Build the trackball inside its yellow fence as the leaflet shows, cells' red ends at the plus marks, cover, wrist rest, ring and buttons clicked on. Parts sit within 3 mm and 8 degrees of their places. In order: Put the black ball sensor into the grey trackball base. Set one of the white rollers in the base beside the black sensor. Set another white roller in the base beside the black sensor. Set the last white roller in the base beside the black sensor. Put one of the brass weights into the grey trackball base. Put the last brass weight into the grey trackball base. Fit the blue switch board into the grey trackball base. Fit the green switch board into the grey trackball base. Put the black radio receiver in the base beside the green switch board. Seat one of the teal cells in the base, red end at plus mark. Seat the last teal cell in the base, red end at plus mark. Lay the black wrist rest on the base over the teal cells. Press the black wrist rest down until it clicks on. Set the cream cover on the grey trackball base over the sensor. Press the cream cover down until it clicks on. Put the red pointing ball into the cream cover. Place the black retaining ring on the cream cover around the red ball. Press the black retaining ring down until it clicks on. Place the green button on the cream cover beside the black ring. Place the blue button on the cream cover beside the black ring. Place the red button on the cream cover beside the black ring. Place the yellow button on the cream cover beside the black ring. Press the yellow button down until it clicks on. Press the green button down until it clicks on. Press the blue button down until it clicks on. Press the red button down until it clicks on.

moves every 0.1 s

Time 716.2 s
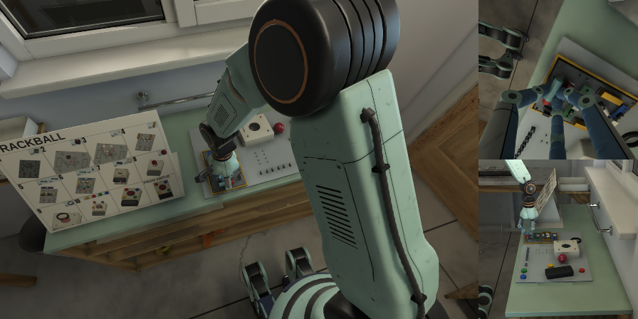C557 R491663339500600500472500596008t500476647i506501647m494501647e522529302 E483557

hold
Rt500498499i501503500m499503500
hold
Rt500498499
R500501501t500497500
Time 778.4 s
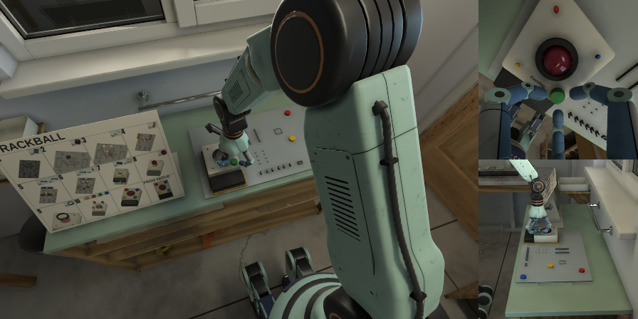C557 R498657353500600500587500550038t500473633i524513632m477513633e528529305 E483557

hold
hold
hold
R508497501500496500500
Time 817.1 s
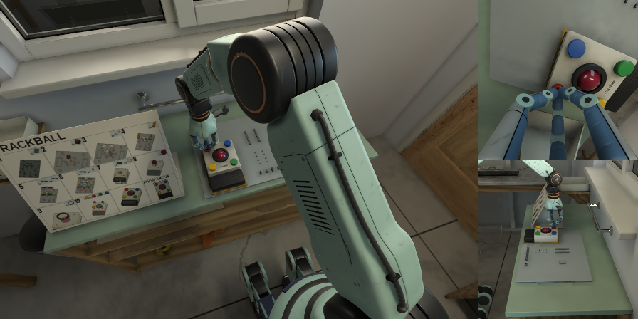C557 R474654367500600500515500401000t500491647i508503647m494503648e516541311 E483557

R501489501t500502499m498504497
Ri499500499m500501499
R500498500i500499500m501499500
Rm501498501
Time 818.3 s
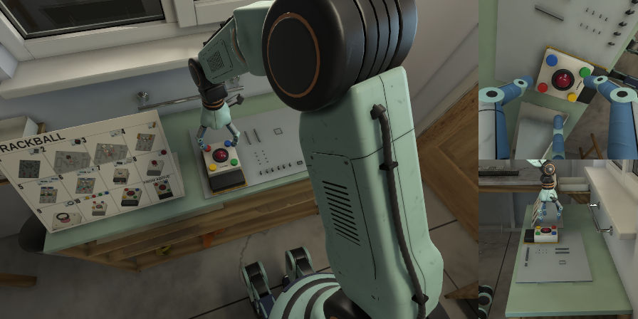C557 R488638362500600500515500401089t500447647i546527647m455526647e527527302 E483557

R545492483
R543492483
R539493485
R530495489
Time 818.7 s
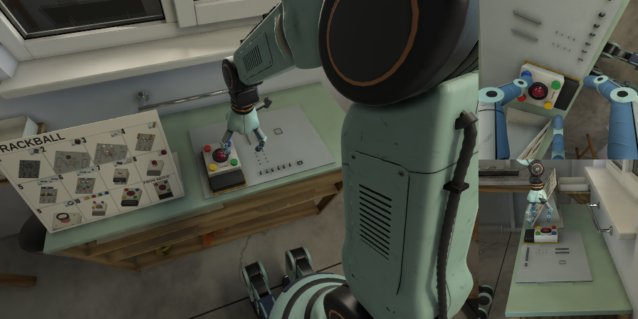C557 R505635356499600500515501401090t500447647i546526647m455526647e537518294 E483557

R518497493
R508498497
R502499499
hold
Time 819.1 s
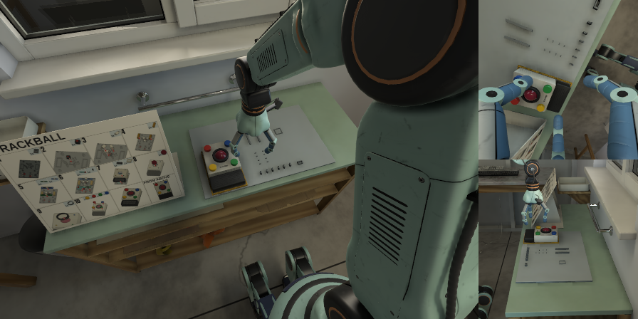C557 R512634353500600500515500401090t500447647i546526647m455526647e539516292 E483557

hold
hold
hold
hold
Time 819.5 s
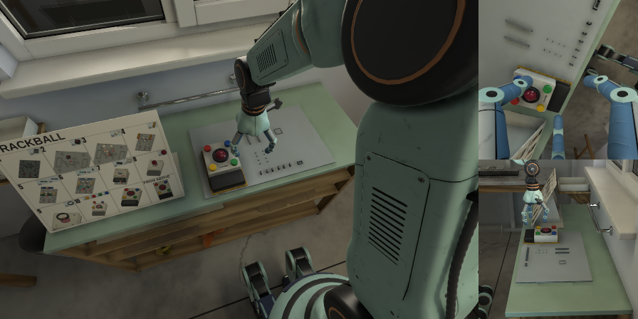C557 R512634353500600500515500401090t500447647i546526647m455526647e539516292 E483557

hold
hold
hold
hold
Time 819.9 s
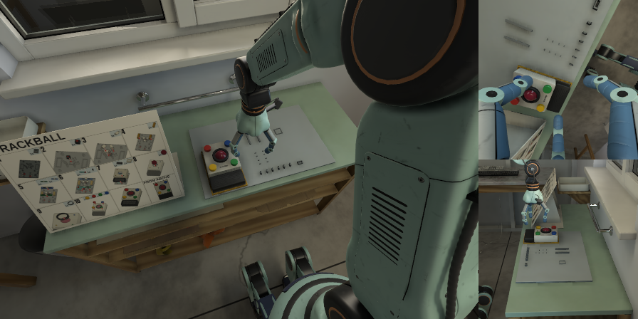C557 R512634353500600500515500401090t500447647i546526647m455526647e539516292 E483557

done
